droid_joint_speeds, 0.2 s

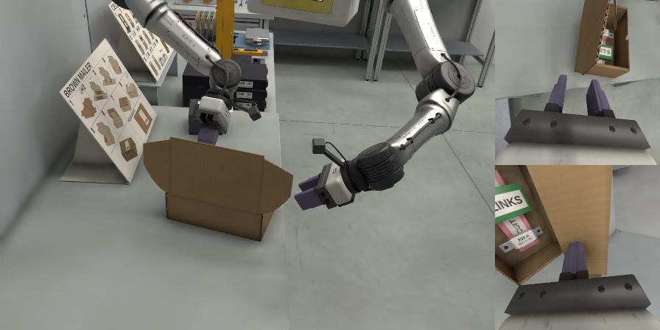R joints 87 18 -123 102 26 -64 21, 568 -49 201, 71 5 -70, 70 4 72, 0. L joints 47 36 -55 66 109 -65 -80, 602 206 163, 6 -79 -61, -100 -8 0, 35. Torso joints 460. Base. Camera 1438 373 762, -80 -29 -53, -37 93 5

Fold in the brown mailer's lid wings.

[-0.06, -0.08, -0.01, -0.35, 0.04, 0.24, -0.10, 1.00, 0.00, -0.01, 0.00, -0.01, 0.00, 0.00, -0.01, 0.62, 0.002, 0.000, 0.000, 0.00]
